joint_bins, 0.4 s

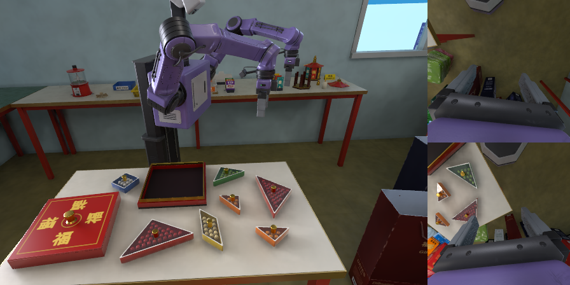R joints 152 29 44 108 -15 -89 75, 442 -131 267, 0 0 -100, 0 100 0, 94. L joints 152 33 30 91 -12 -95 55, 519 261 283, 0 0 -100, 0 100 0, 94. Torso joints 684. Base. Camera 531 -1035 606, -27 83 -48, 95 30 -3

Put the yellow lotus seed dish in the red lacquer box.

129 129 128 130 128 128 129 255 130 129 128 130 128 128 129 255 128 172 128 128
